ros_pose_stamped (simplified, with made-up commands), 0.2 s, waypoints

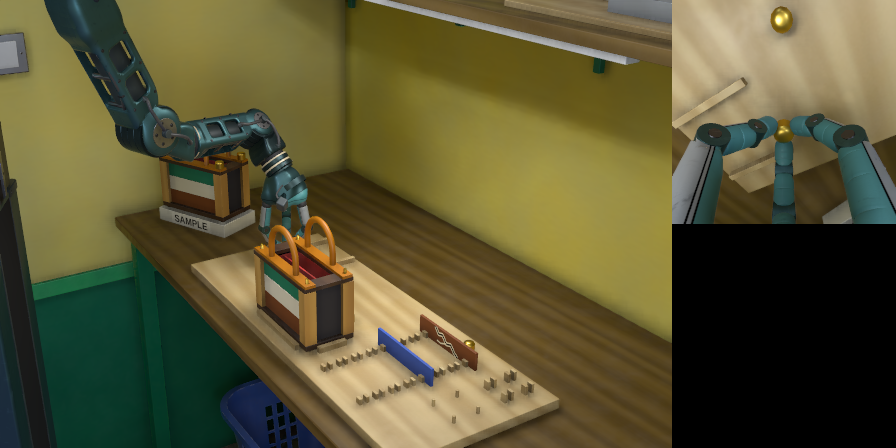R 417 231 70, 0 0 -100, -81 59 0, 15, tips 0 -16 152, 13 8 152, -13 8 152. Base. Camera 332 -1420 813, 10 91 -39, 99 -12 -1
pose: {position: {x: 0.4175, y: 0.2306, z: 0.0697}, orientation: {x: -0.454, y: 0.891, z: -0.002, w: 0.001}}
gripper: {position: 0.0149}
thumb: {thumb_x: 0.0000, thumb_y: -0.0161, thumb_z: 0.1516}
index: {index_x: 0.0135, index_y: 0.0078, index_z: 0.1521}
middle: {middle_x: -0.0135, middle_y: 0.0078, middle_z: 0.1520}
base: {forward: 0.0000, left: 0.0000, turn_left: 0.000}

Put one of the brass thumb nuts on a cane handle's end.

pose: {position: {x: 0.4176, y: 0.2306, z: 0.0695}, orientation: {x: -0.454, y: 0.891, z: -0.002, w: 0.000}}
gripper: {position: 0.0004}
thumb: {thumb_x: 0.0000, thumb_y: -0.0092, thumb_z: 0.1486}
index: {index_x: 0.0036, index_y: 0.0014, index_z: 0.1469}
middle: {middle_x: -0.0034, middle_y: 0.0023, middle_z: 0.1467}
